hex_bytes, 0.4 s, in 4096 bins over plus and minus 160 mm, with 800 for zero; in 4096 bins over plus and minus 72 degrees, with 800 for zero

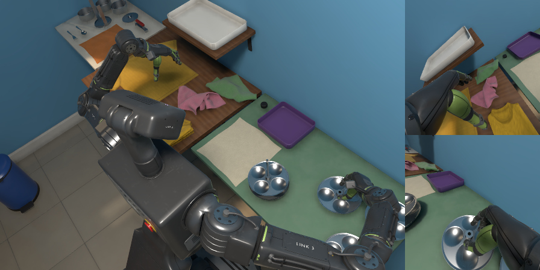R 288 1138 603, -47 86 18, 36 0 93, 24, tips 15 20 124, 15 74 126, 6 44 74, -10 41 66, -21 39 59. L -295 864 1039, 0 100 0, -73 0 -69, 96, tips 15 12 123, 21 -106 124, 4 -106 125, -13 -107 122, -28 -104 102. Base. Camera 1182, -14 77 62, 98 18 0

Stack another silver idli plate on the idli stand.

7BA807866800800800C00800800800800800800800800800800800800800800800800800800800800800000800800800800800800800800800800800800800800800800800800
